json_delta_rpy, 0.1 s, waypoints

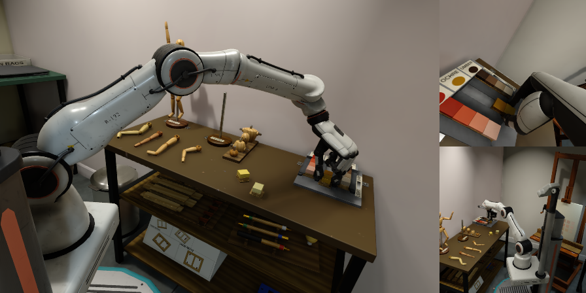R 294 -761 47, 1 0 -100, -53 -85 0, 10, tips 22 43 176, 22 86 178, 10 64 89, -15 61 79, -31 60 72. Base. Camera -404 -333 450, 90 -7 -43, -3 -99 11

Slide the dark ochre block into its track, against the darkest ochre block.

{"arm": {"position": {"x": 19.5, "y": -11.7, "z": -2.2}, "rotation": {"roll": 0.1, "pitch": 0.0, "yaw": 0.0}, "grip": 0.00, "thumb": {"thumb_x": 2.0, "thumb_y": 21.6, "thumb_z": -6.7}, "index": {"index_x": 4.1, "index_y": -21.0, "index_z": -7.8}, "middle": {"middle_x": -0.1, "middle_y": 0.0, "middle_z": -0.1}, "ring": {"ring_x": 0.5, "ring_y": -0.2, "ring_z": 0.3}, "little": {"little_x": 1.1, "little_y": -0.9, "little_z": 1.3}}, "base": {"forward": 0.3, "left": -0.6, "turn_left": 0.0}}
